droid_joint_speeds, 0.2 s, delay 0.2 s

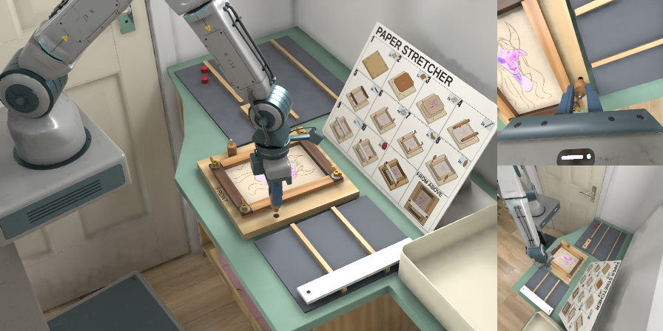R joints 42 41 -6 110 8 29 -31, 386 -351 79, 0 0 -100, -40 -92 0, 20. Torso joints 577. Base. Camera -226 -1227 1065, 41 65 -64, 81 -58 -7

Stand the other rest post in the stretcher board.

[0.00, 0.00, 0.00, 0.00, 0.00, 0.00, 0.00, 1.00, 0.000, 0.000, 0.000, 0.00]
